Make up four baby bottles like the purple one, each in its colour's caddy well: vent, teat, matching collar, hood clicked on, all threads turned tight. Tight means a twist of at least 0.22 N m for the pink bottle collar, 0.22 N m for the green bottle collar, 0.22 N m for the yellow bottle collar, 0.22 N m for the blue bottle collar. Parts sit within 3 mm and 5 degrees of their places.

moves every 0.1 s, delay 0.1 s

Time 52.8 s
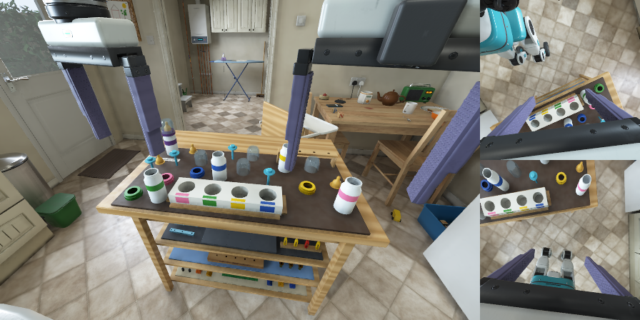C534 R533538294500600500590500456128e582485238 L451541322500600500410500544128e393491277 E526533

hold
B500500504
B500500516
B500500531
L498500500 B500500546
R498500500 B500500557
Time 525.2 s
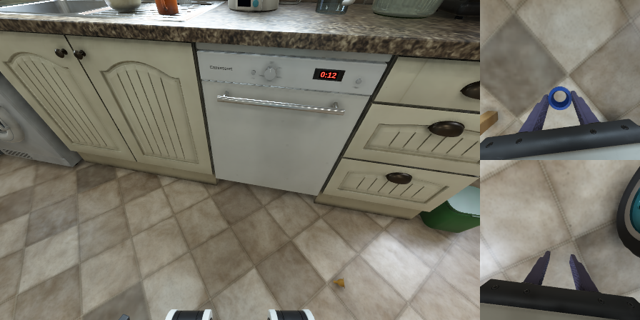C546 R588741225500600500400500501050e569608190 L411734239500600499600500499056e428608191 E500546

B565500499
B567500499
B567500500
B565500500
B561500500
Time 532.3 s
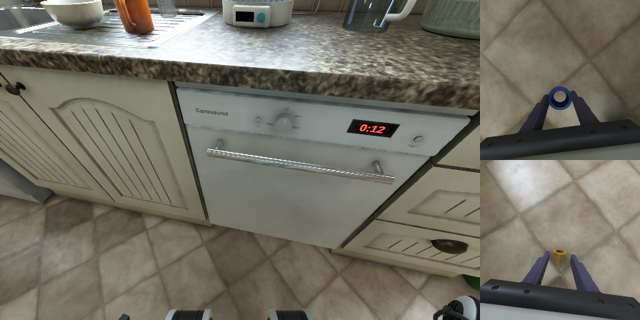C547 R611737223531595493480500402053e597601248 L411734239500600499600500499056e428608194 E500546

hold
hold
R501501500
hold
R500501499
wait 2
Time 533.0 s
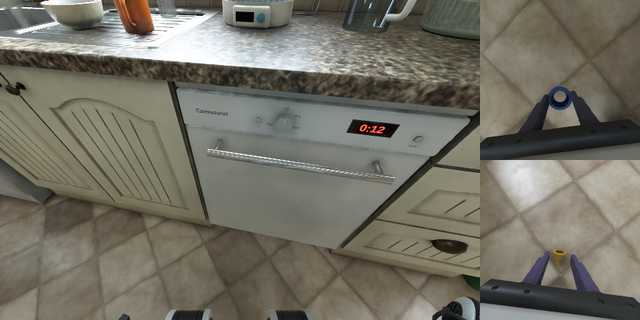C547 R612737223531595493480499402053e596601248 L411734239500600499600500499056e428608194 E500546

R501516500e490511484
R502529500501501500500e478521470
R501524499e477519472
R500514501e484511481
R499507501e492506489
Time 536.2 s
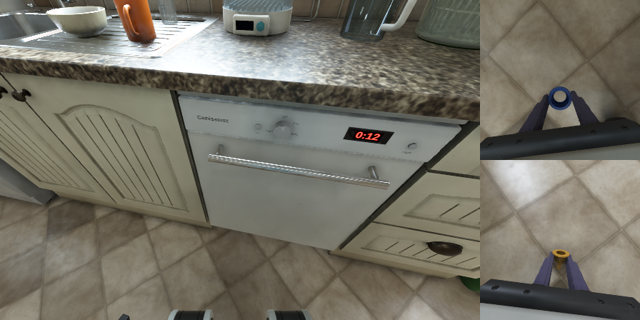C547 R612747223530595494479500402029e588608236 L411733239500600499600500499056e428608194 E500546

R501474500e508475506 L500475500e500478496
R501476500e505476504 L500477500e500478498
R500478500e502478501 L500478499e500479499
R500479500e501479500 L500479500e500479500
R500479500e500479500 L500479500e500479500
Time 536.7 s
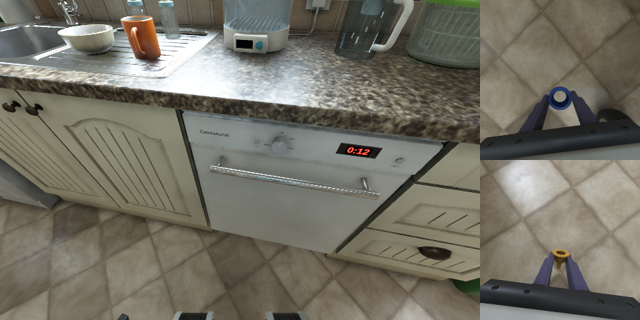C547 R612745223530595494479500402029e591606238 L411732239500600499600500499056e428606193 E500546

R500479500e500479500 L500479501e500479500
R500480500e498480499 L500480500e500480501
R500480500e499480499 L500480500e500479501
R500480500e498480499 L500480500e500480501
R500479500e500479500 L500479500e500479500
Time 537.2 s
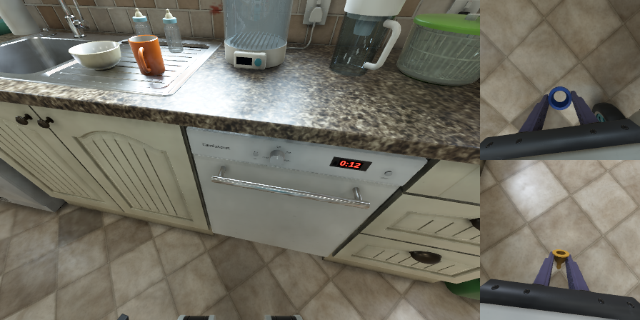C547 R612745223530595494479500402029e590607238 L411732239500600499600500499056e428608193 E500546

R499480500e500480499 L500480500e500479500
R500479500e501479501 L500479500e500479499
R500479500e501479501 L500479500e500480500
R501480500e499480500 L500480500e500480500
R500481499e498481499 L500481500e500480501
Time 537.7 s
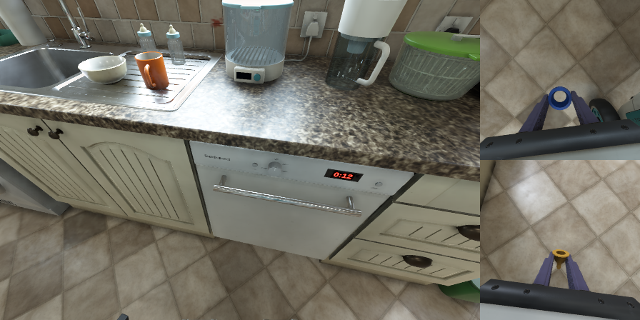C547 R612745223531595494479500402029e591607238 L411732239500600499600500499056e428608193 E500546

R499479500e500480500 L500480500e500480500
R500479500e500479499 L500480500e500479500
R501479500e500479499 L500479500e500479500
R500479500e500479500 L500479500e500479500
R500479501e500479501 L500479500e500479499
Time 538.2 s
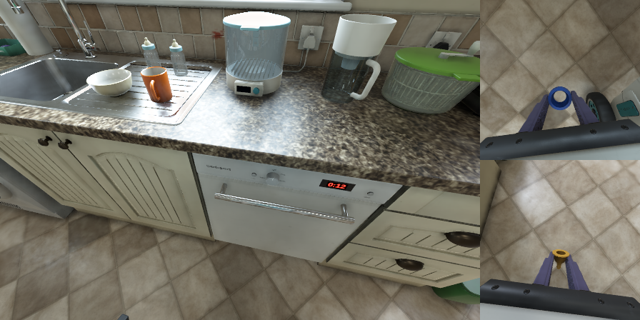C547 R612745223530595494479500402029e590607238 L411732239500600500600500499056e428608193 E500546

R500480500e500480500 L500479500e500479500
R500480500e499480499 L500480500e500480500
R500479500e500479500 L500479500e500479500
R500479500e500479500 L500479500e500479500
R500480500e499480499 L500480500e500480501
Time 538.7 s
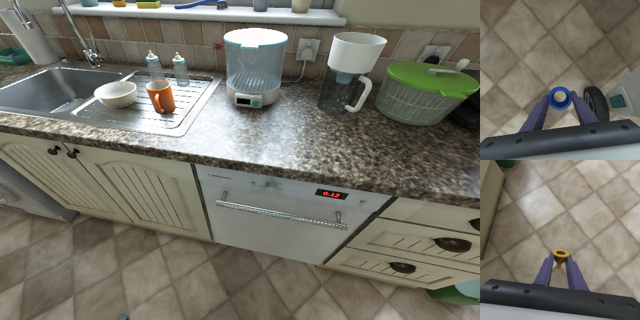C547 R612745223530595494479500402029e591606238 L411732239500600499600500499056e428606193 E500546

R500480500e500480500 L500480500e500480500
R500480500e499480500 L500480500e500480500
R500481500e498481499 L500481499e500480501
R499483500e495482496 L500483500e500481503
R500486500e491485493 L500486501e500482505
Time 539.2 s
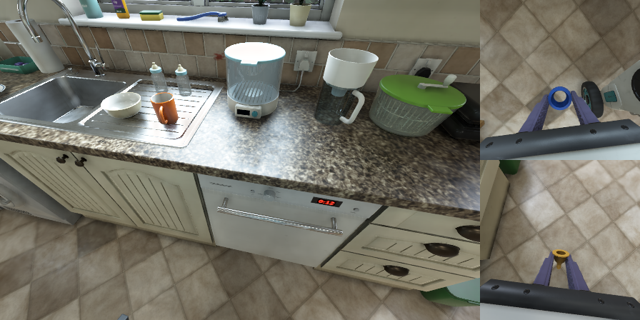C547 R612746223531595494479500402029e589606237 L411732239500600499600500499056e428607193 E500546

R500490499e493489495 L500490500e500487503
R500493499e498494499 L500493500e500493501
Re501497501
hold
hold
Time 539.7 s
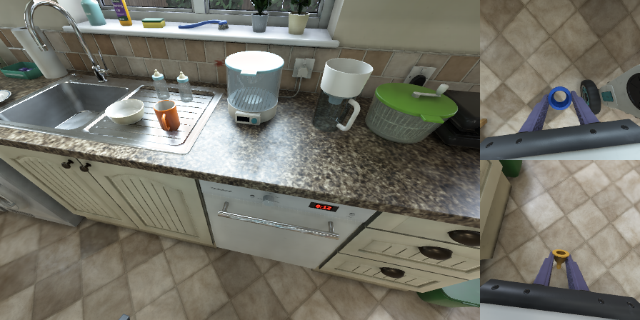C547 R612747223530595494479500402029e587609236 L411734239500600499600500499056e428608194 E500546

hold
B499500498
B499500488
B500500470
L500500501 B501500453
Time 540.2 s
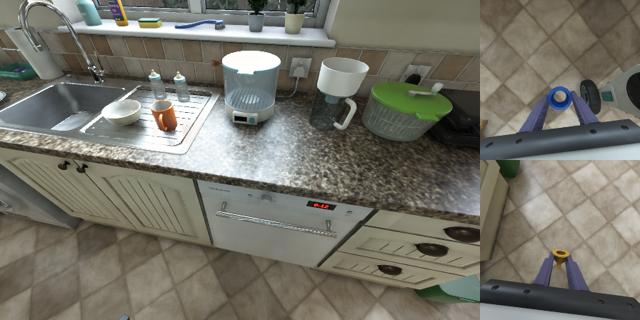C546 R612747223531595494479500402029e587608237 L411734239500600500600500499056e428608194 E500546

R500500499 B500500444
B500500445
B500500454
B500500470
R500500501
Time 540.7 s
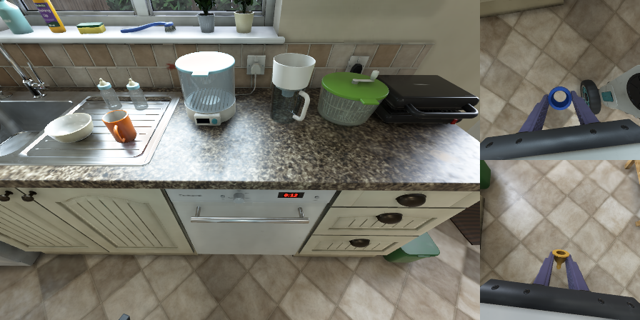C547 R612747223530595494480500402029e588608236 L411734239500600499600500499056e428608194 E500546

B497500500
B492500502
R500500500 B487500501
B482500500
B478500500
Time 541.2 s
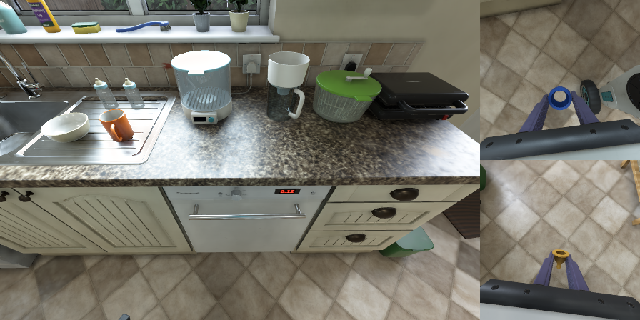C547 R612747223531595494479500402029e588608237 L411734239500600499600500499056e428608195 E500546

B473500500
B469500500
B464500500
B460500500
B456500501
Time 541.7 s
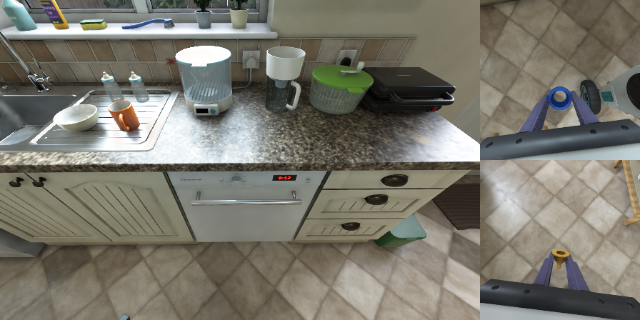C547 R612747223531595494479500402029e588608236 L411734239500600499600500499056e428608194 E500546

B453500501
B449500500
B445500500
B442500501
B439500501
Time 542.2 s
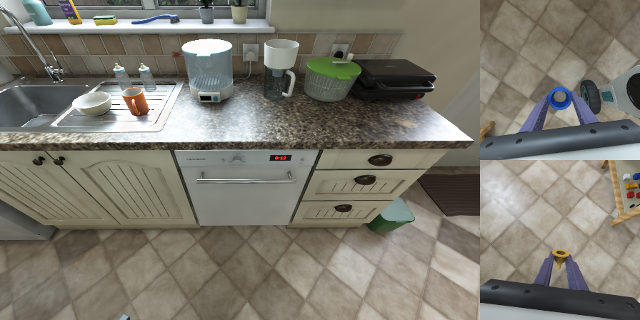C547 R612747223531595494479500402029e588608236 L411734239500600499600500499056e428608194 E500546

B437500501
B434500501
B432500500
B430500500
B428500501
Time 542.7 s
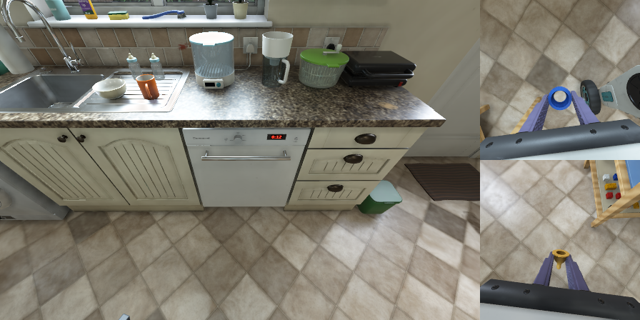C547 R612747223531595494479500402029e588608240 L411734239500600500600500499056e428608198 E500546

B427500501
B426500501
B426500501
B426500501
B426500501
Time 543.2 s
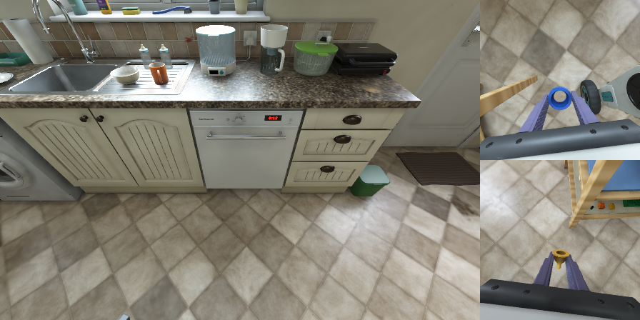C547 R612747223531595494479500402029e588608240 L411734239500600500600500499056e428608199 E500546

B426500501
B426500500
B427500500
B428500501
B430500501
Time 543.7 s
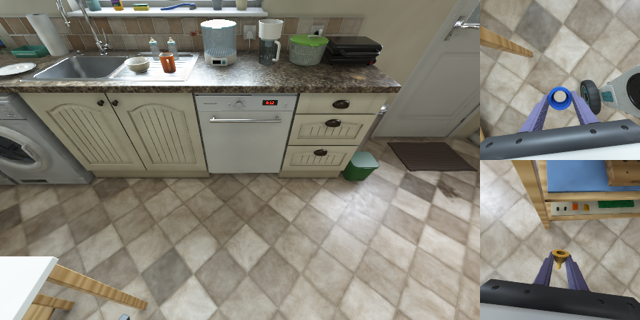C546 R612747223531595494479500402029e588609240 L411734239500600500600500499056e428608198 E500546

B432500501
B434500501
B436500501
B439500500
B443500500
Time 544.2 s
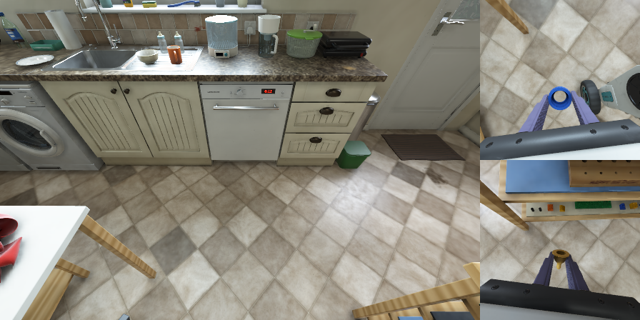C546 R612747223531595494479500402029e588609236 L411734239500600500600500499056e428608195 E500546

B446500501
B449500501
B452500500
B456500500
B460500501
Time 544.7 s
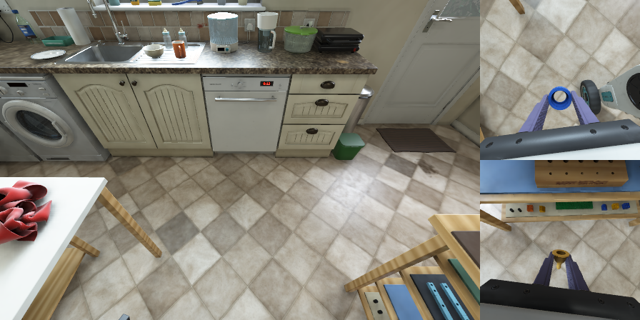C546 R612747223531595494479500402029e588609236 L411734239500600500600500499056e428608195 E500546

B465500501
B469500500
B473500500
B478500500
B483500500
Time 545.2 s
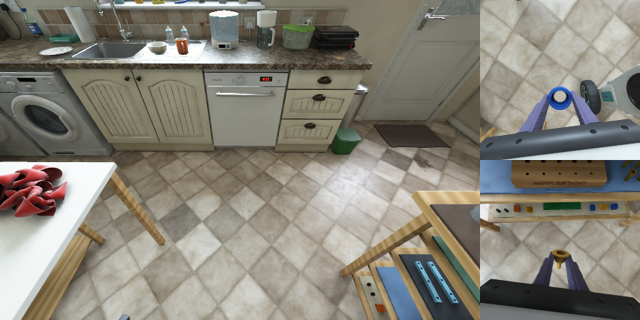C546 R612747223531595494479500402029e588609237 L411734239500600500600500499056e428608196 E500546

B487500500
B492500500
hold
B500500497
B500500491
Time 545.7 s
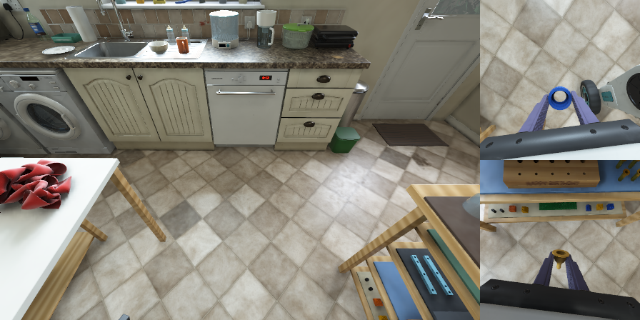C547 R612747223531595494479500402029e588608236 L411734239500600499600500499056e428608194 E500546

B500500483
B500500476
B500500470
B500500463
R500500499 B500500457
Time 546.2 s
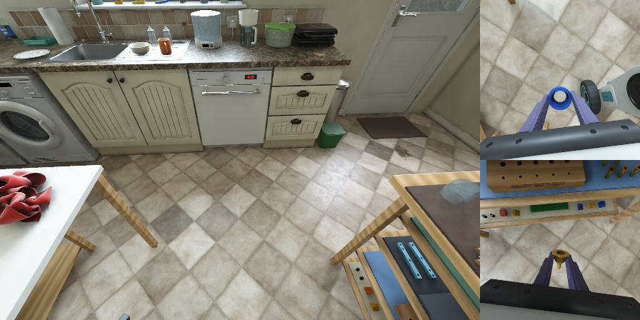C547 R612747223531595494479500402029e587608237 L411734239500600499600500499056e428608193 E500546

B500500451
B500500446
B500499441
B500499436
B500500431
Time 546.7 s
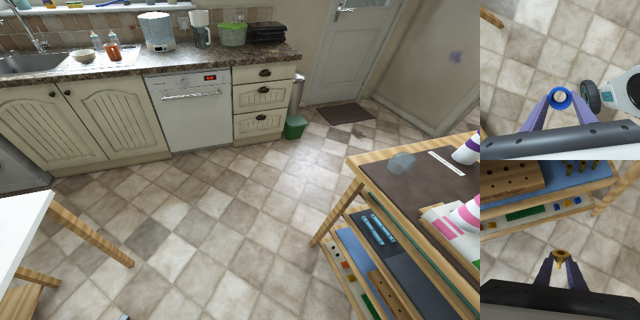C547 R612747223531595494479500402029e587608238 L411734239500600499600500499056e428608193 E500546

L500500501 B499501427
B499500424
R500500499 B500500422
B501500420
B500500418
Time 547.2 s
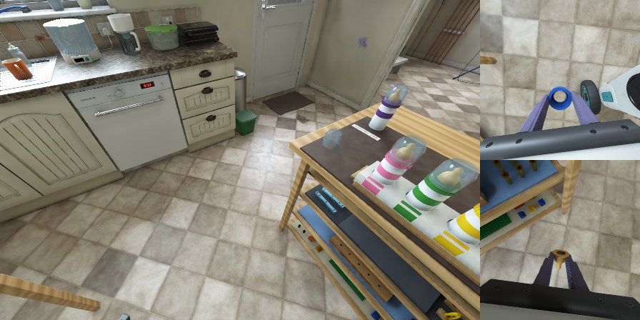C547 R612747222530595494479500402029e587608238 L411734239500600499600500499056e428608192 E500546

B500500416
B500500416
B500500416
B500500417
B500500418
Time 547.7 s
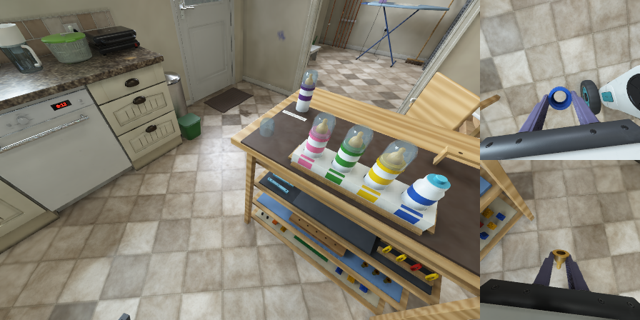C547 R612747222530595494479500402029e587608239 L411734239500600499600500499056e429608192 E500546

B500500420
B500500422
B500500425
B500500428
B500500432
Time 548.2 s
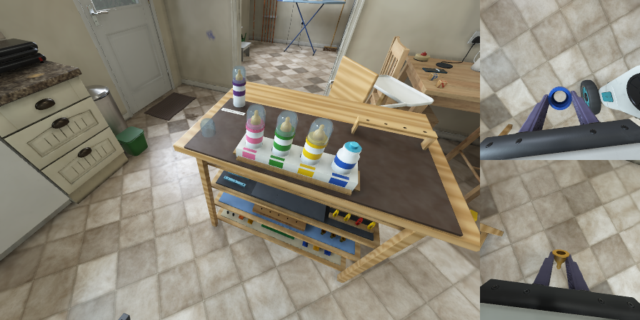C547 R612747222530595494479500402029e588608236 L411734239500600499600500499056e428608195 E500546

B500500437
R500500501 B500500442
B500500447
B500500452
B500500458
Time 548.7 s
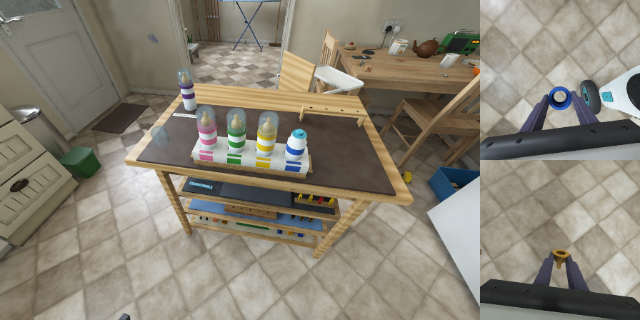C547 R612747223530595494479500402029e588608236 L411734239500600499600500499056e428608195 E500546

L500500499 B500500465
B500500471
B500500478
B500500485
R500500501 B500500492
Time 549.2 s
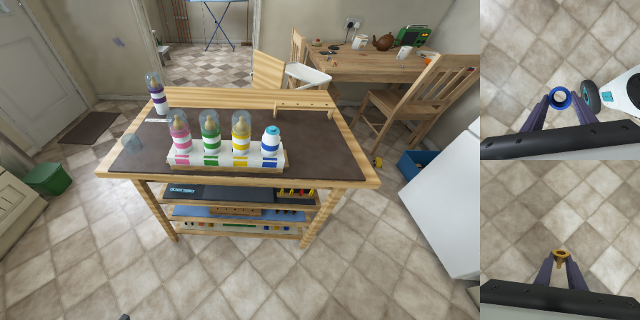C547 R612747223530595494479500402029e587608236 L411734239500600499600500499056e428608194 E500546

hold
hold
hold
hold
R500497503498500501500 L502495505500504499500
R499494506495499503500 L505488512500510497500
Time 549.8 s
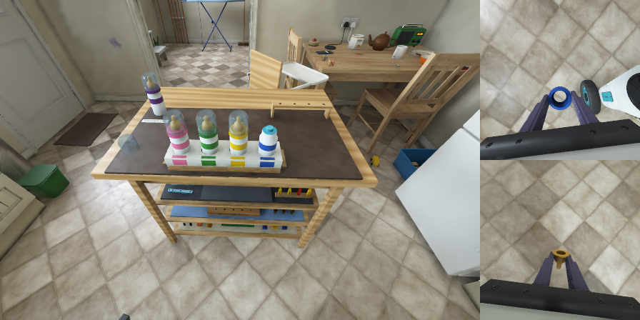C547 R612747223530595493480500402029e588608237 L411734239500600499600500499056e428608194 E500546

R497488511492498506500e518485525 L509479521501517494500
R495483515490498508500e521480532 L512472528501523492500
R493480518490498510500e517478535 L514469529502525491500
R492479517491499510500e513478532 L514469528503524491500
R490478518493499509500e515478526 L515468527503523490500
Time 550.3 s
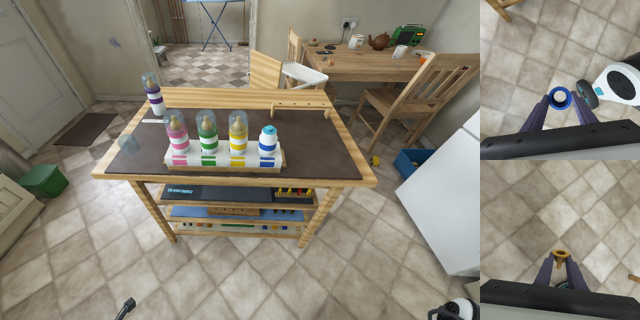C547 R609739231518596480484483403029e597598253 L417720252512599500592489462056e417606194 E500546

R487477520496500509500e523476517 L517465528504523489500
R482475523498501511500e530474507 L519462529505522489500
R476474526500501513500e532474497 L521460528506521489500
R470472528501501514500e531477489 L522460526506519488500
R466471530501502514500e526479489 L523459524506518487500
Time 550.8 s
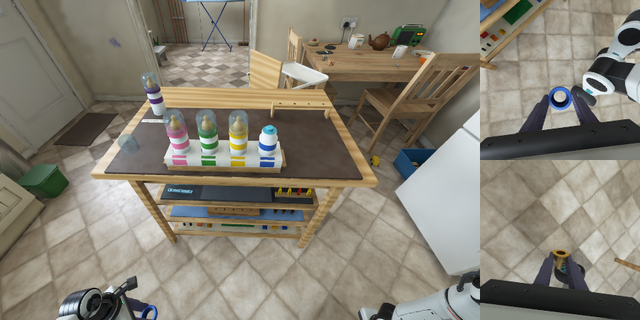C547 R600726243498597476488476404029e612585255 L427700267530595500565479427056e405603200 E500546

R463469530502502515500 L523458523507518487500
R461467530503502516500 L523457523508517487500
R460465530503502516500 L524457522509516487500e491499513
R460464528503502516500 L524456521509515487500e494500513
R461463527504502515500 L523454520509514487500e494500515
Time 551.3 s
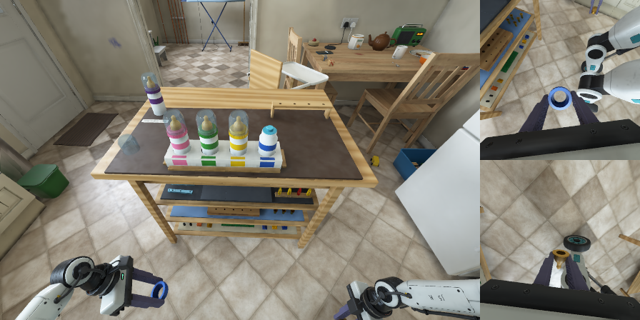C547 R579708260471594481491477403029e621575252 L440676279552586500533480408056e399601207 E500546

R463463526504502514500 L522453519509514487500e494500516
R465463524504502514500 L522452519509512487500e496500516
R467462524505502514500 L521451518509510487500e497501515
R468461524505502513500 L520450517508508487500e499502515
R469460524504502513500 L519450515507507487500e500502516
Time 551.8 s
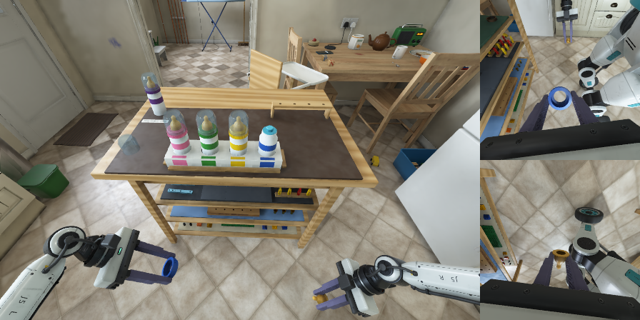C547 R562690273449586489492483402029e625569250 L451653288569573500509491401056e397601213 E500546

R469459524504502513500 L518449514506505487500e501502516
R471458523505502513500 L517448513504503487500e501502516
R471457522505502513500 L516447512502502487500e502502517
R473456522505503513500 L514447511501501488500e503502518
R474455521505503513500 L513447511500500489500e503502518
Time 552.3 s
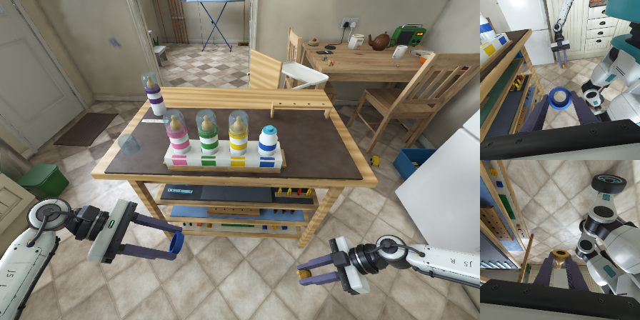C547 R546667286431572499492490401029e628565247 L460624295584555499499500400056e397602222 E500546

R475454519505502513500 L512447510500500489500e503501519
R476453518505502513500 L511446510500500488500
R478452516504502513500 L510446510500500488500
R480451514504501513500 L509446509500500489500
R481450513504501512500 L508446508500499489500
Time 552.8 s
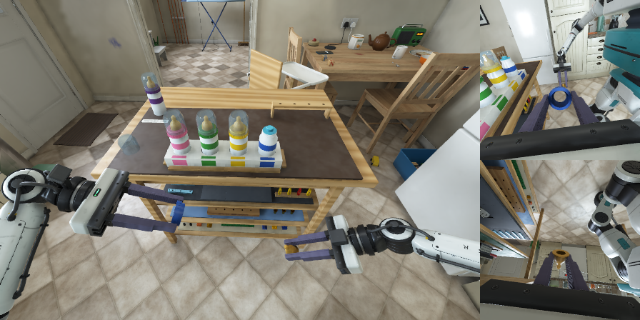C547 R532639297415552508489497401029e630562244 L467592301594535499499500400056e398602236 E500546

R482449511504502512500 L507445508500499489500e506498523
R484448508504502512500 L506445508500500489500
R485448506503501512500 L505446507500500489500
R486448504502500512500 L504446506500500489500
R488447502502500512500 L503448505501500490500
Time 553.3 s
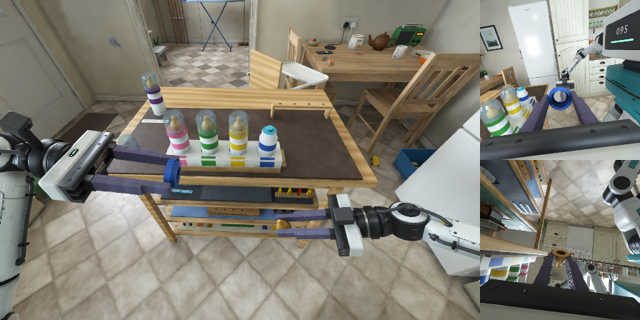C547 R523613302407533513486501401029e632559242 L470565305598518499499500400056e400600246 E500546

R489446500502500513500e503492497 L502454504500500491500
R489445498501500513500 L502461503500500492500
R490445497501500512500 L501469502500500494500
R492448496501499511500 L501477501500499496500
R494454496501499510500 L500485501500499497500
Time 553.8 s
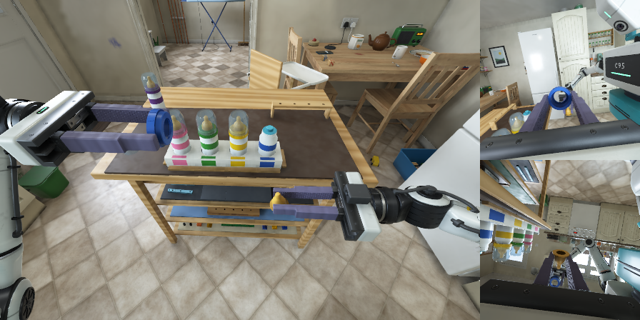C547 R517581301401510514486501401029e634554240 L471541307600503499499500400056e401595258 E500546

R496460496500499509500 L500491501500500498500e504500505
R497468496500500508500
R498476497501500506500
R499485497501500504500
R500491499
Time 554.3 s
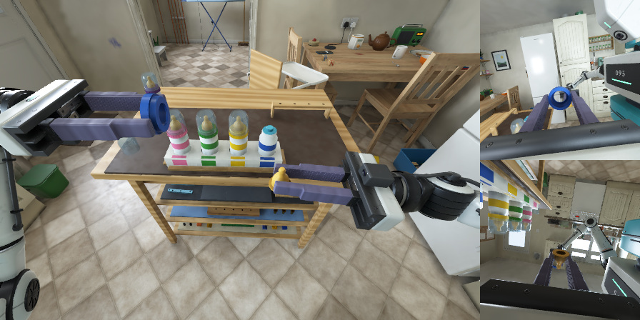C547 R515564299401497513487500401029e634552238 L471537307600500499499500400056e402595259 E500546

L500500500
hold
hold
hold
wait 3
B502500500
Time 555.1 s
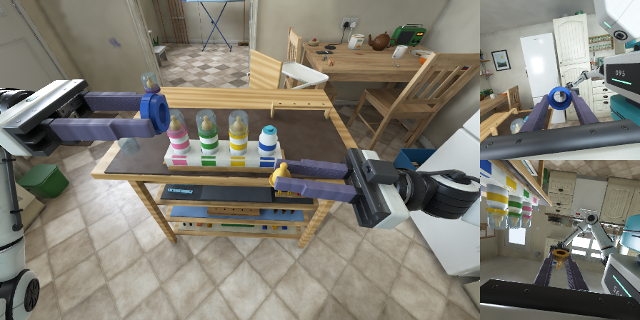C547 R515561299401495513487500401029e635552238 L471537307600500499499500400056e402595259 E500546

R499500500 B509500500
B522500500
R500501502 B536500500
B547500500
B555500500
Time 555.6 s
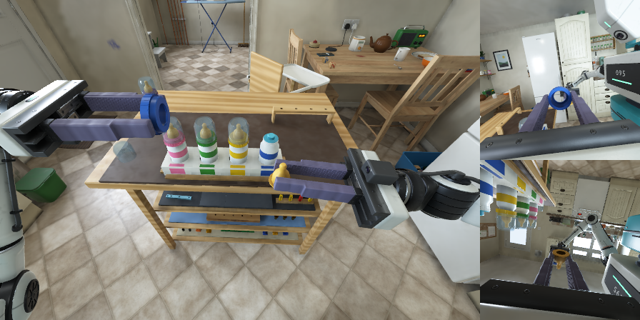C546 R515561299401495513487500401029e635552236 L471537307600501500500500400056e402595257 E500546

B560500500
B562500500
B560500500
B554500500
B545500500
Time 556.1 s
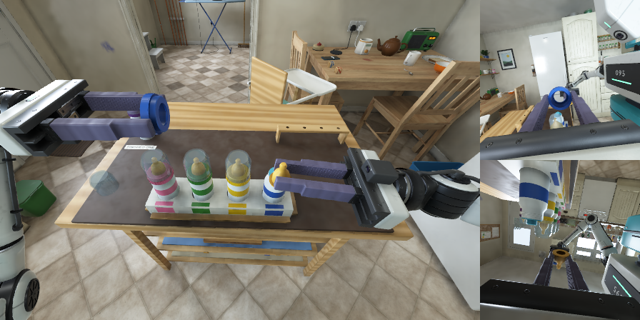C547 R515562299401495513487500401029e635552235 L471537307600500499499500400056e402595256 E500546

B534500500
B522500500
B509500500
hold
hold
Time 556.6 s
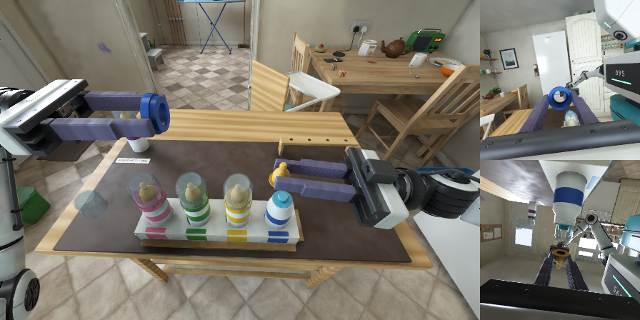C547 R515561299401495513487500401029e635552238 L471537307600500499499500400056e402595259 E500546

hold
hold
hold
hold
R501503500
R503506501
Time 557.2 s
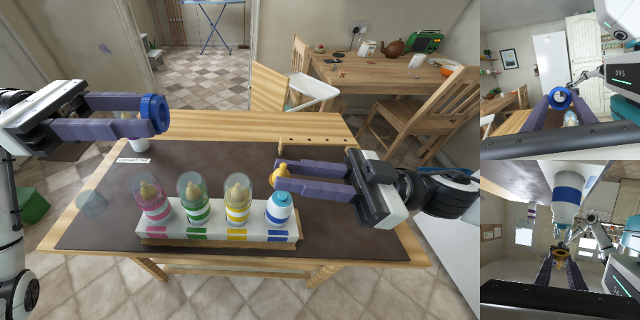C547 R515562299401495513487500401029e635552238 L471537307600500499499500400056e402595259 E500546

R506512502
R508516502
R507517502
R505517502
R503514501
